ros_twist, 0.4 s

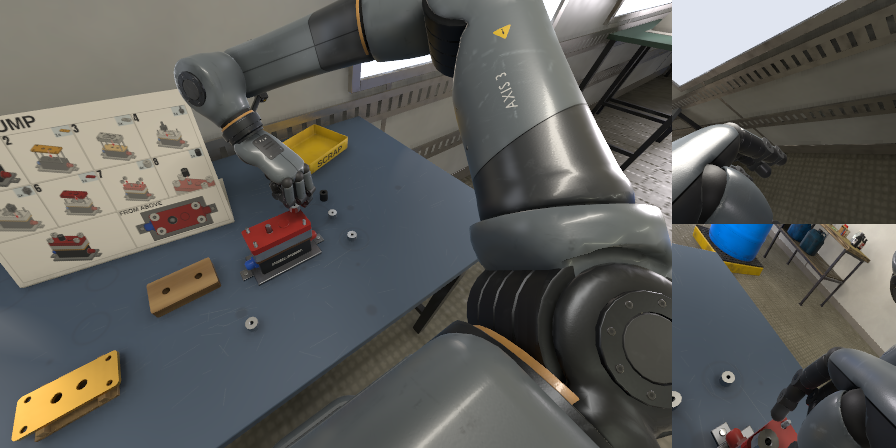R 469 -157 955, 1 -1 -100, -89 -46 0, 15, tips 17 24 123, 25 68 125, 6 44 75, -13 40 66. L 313 566 1011, 0 1 -100, -70 -71 -1, 96, tips 17 13 122, 29 -106 123, 6 -107 125, -18 -107 121. Base. Camera 118 -41 1285, 57 -35 -74, -52 -85 0

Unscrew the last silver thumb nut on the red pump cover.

right_twist: {linear: {x: 0.009, y: 0.004, z: 0.001}, angular: {x: 0.01, y: 0.00, z: -2.20}}
right_gripper: {position: 0.016}
right_thumb: {thumb_x: 0.000, thumb_y: 0.000, thumb_z: 0.000}
right_index: {index_x: 0.000, index_y: 0.000, index_z: 0.000}
right_middle: {middle_x: 0.000, middle_y: 0.000, middle_z: 0.000}
right_ring: {ring_x: 0.000, ring_y: 0.000, ring_z: 0.000}
left_twist: {linear: {x: 0.000, y: 0.000, z: 0.000}, angular: {x: 0.00, y: 0.00, z: 0.00}}
left_gripper: {position: 0.096}
left_thumb: {thumb_x: 0.000, thumb_y: 0.000, thumb_z: 0.000}
left_index: {index_x: 0.000, index_y: 0.000, index_z: 0.000}
left_middle: {middle_x: 0.000, middle_y: 0.000, middle_z: 0.000}
left_ring: {ring_x: 0.000, ring_y: 0.000, ring_z: 0.000}
cmd_vel: {linear: {x: 0.000, y: 0.000}, angular: {z: 0.000}}
